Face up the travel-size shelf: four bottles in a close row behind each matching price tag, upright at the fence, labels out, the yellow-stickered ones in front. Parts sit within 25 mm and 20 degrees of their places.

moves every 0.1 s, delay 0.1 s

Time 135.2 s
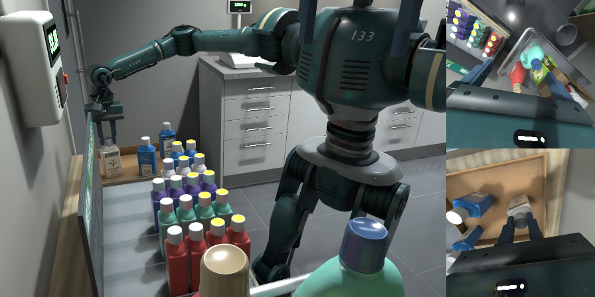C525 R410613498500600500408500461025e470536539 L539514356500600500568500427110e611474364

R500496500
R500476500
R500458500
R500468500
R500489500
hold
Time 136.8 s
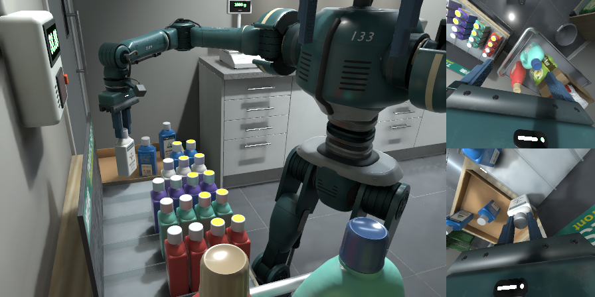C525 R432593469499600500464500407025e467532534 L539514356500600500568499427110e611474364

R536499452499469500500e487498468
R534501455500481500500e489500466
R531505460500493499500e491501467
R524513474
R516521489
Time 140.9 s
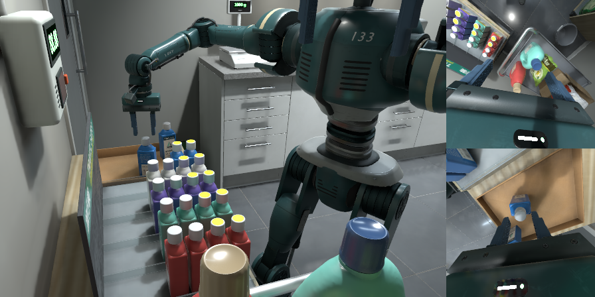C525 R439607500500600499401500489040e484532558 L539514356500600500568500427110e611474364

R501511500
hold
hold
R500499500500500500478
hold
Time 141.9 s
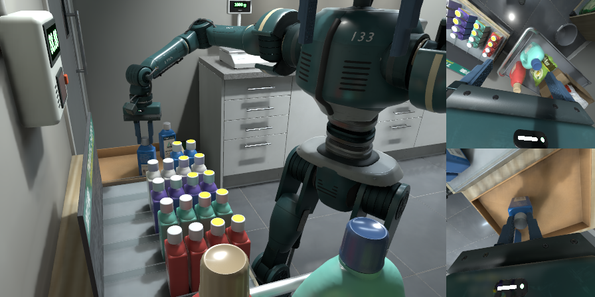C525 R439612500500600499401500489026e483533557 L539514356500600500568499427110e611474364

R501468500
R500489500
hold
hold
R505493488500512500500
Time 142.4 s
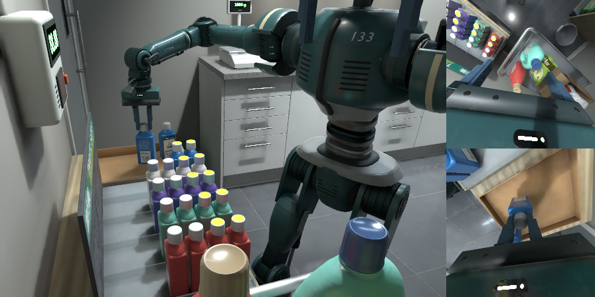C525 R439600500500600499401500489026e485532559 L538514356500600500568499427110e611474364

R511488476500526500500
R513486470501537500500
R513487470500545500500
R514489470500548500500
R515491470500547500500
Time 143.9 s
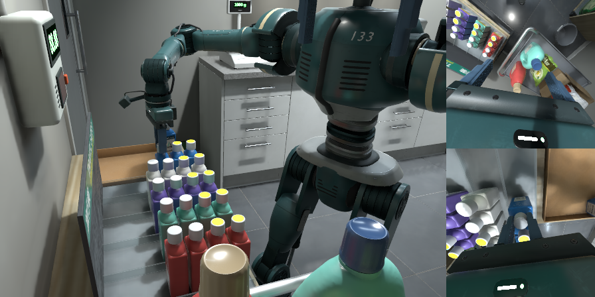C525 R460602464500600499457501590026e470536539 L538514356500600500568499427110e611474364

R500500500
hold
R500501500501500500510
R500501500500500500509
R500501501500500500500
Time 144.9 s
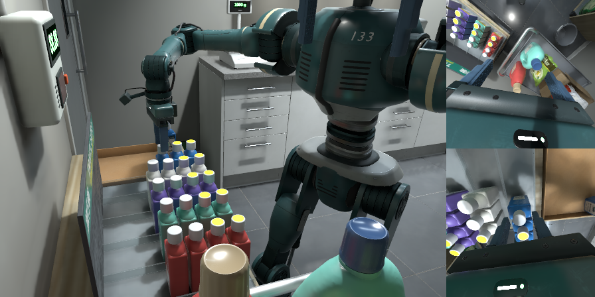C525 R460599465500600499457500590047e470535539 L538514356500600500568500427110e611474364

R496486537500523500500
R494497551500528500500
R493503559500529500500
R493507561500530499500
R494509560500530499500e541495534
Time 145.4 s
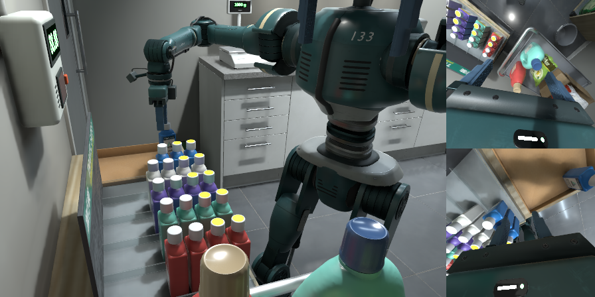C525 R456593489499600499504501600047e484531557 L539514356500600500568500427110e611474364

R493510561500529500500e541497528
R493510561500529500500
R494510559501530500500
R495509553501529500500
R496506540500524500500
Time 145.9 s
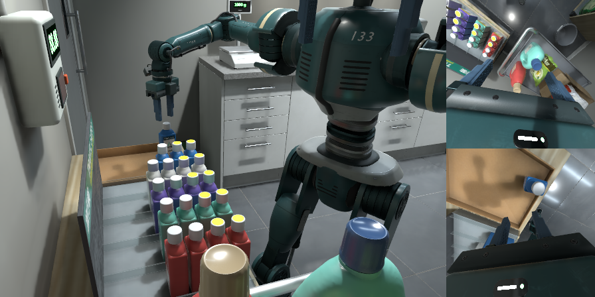C525 R452598522500600500557501582047e505528572 L539514356500600500568500427110e611474364

R497504528500519500500
R498503518501511500500
R498502512
R499501506
hold
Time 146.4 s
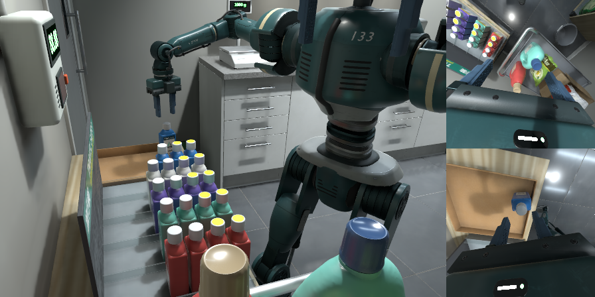C525 R451600534500600500575500566047e512526574 L539514356500600500568500427110e611474364

hold
hold
R500517500e496505499
R500532500500500500492
R499530500
R500520500
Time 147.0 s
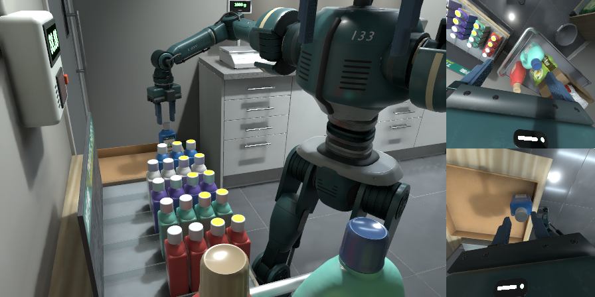C525 R451607534500600500575500566041e510528574 L539514356500600500568500427110e611474364

R500510500
hold
hold
R500499500500500500478
hold
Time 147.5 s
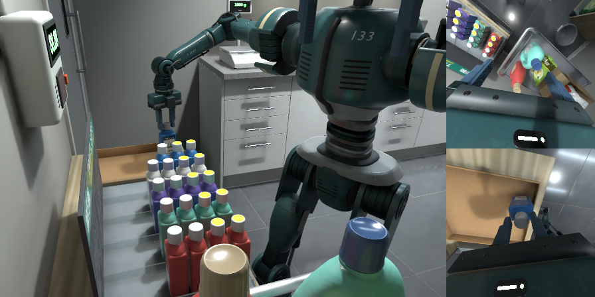C525 R451613535500600500575500566039e508528573 L539514356500600500568499427110e611474364

hold
hold
R500496499
R500476499
R500459500e514498505
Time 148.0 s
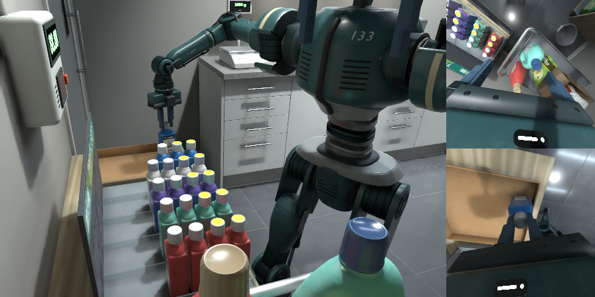C525 R451611534500600500575500566025e509527573 L538514356500600500568499427110e611474364

R501469501e511500504
R500488500
hold
hold
hold
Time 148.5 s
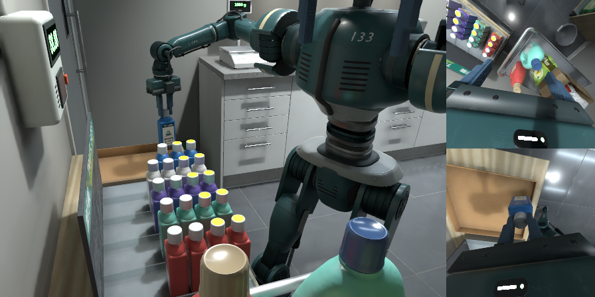C525 R451600535500600500575500566025e512527574 L538514356500600500568499427110e611475364

hold
R495497481500490500500
R490494461500478500500
R488492448500469500500
R487491443500464500500
R487490440500461500500
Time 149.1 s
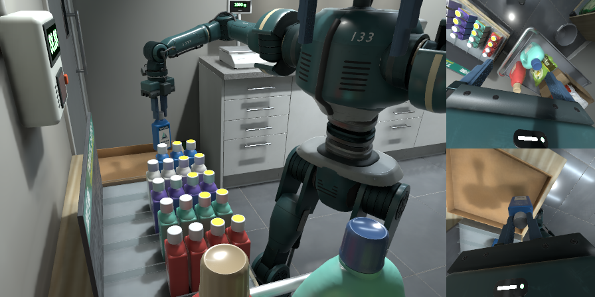C525 R447598520500600500553500585025e502528570 L538514356500600500568499427110e611475364

R487491440499461500500
R488491440499461501500
R491491440499462501500
R494493439500465500500
R498496440500469500500e467503457
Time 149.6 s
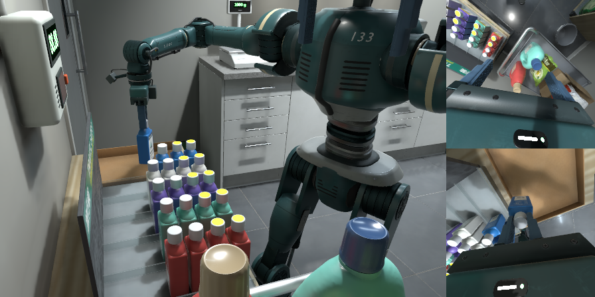C525 R442594491500600500488500599025e479533552 L538514356500600500568499427110e611475364

R508499446499481500500e476500464
R518503455499493501500
R521513473
R518521490500500500500
R511521500
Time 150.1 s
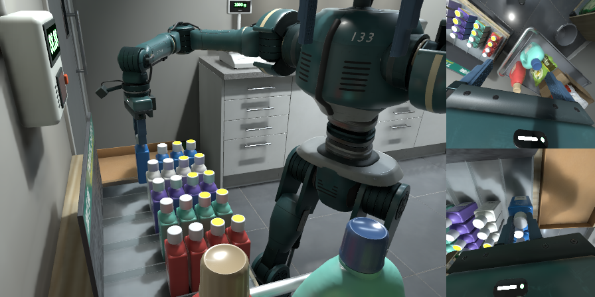C525 R447595461499600499452500588025e467535534 L539514356500600500568500427110e611475364

R506515501
R503507501
hold
hold
hold
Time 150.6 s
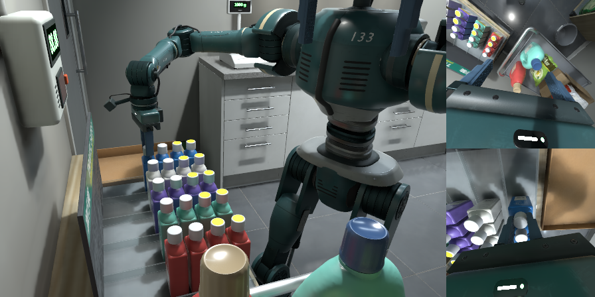C525 R451602461500600499452501588025e468536534 L539514356500600500568499427110e611475364

hold
R500500500500500500510
hold
hold
hold
R500497500500500500511
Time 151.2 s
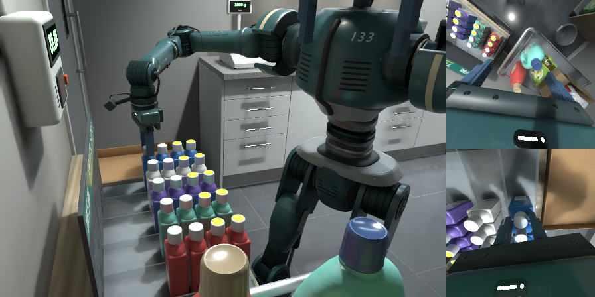C525 R451602461500600499452501588035e468536534 L539514356500600500568500427110e611475364

R504479499
R510460497500500500536
R523452494
R535452491
R540452489
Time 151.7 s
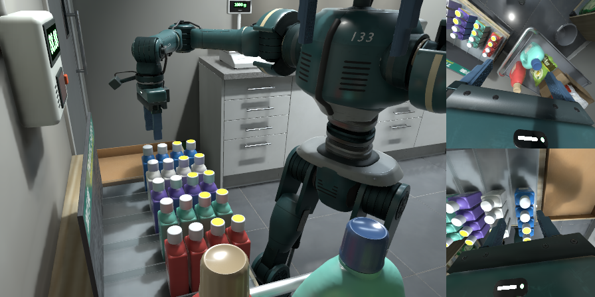C525 R458585460499600499452501588069e468533535 L539514356500600500568499427110e611475364

R541453489e494485485
R540454489e493482481
R537458490e493483479
R529468492e495485481
R520478495
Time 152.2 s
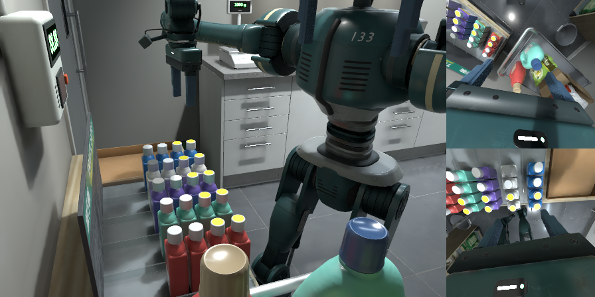C525 R479561454499600499452500588080e465525527 L539514356500600500568499427110e611474364

R512486497
R508490497
R504495498
hold
hold
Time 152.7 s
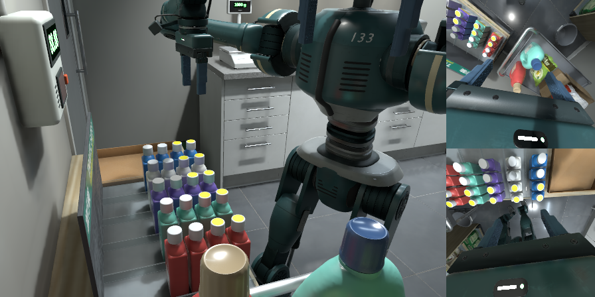C525 R484555453500600499452500588080e464521523 L539514356500600500568500427110e611475364

hold
R501500500
hold
R500500500
hold
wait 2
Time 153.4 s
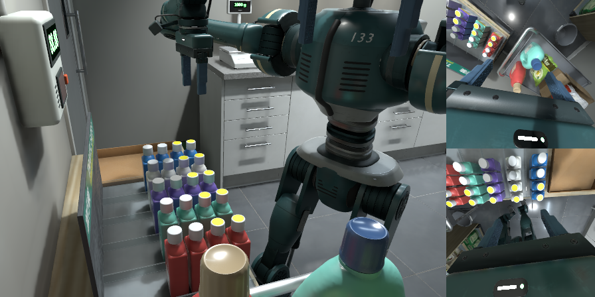C525 R484555453500600499452500588080e464521522 L539514356500600500568499427110e611475364

hold
hold
hold
hold
hold
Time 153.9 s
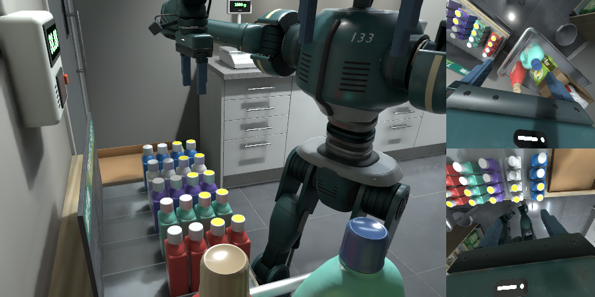C525 R484555453500600499452500588080e464521523 L539514356500600500568500427110e611475364

done
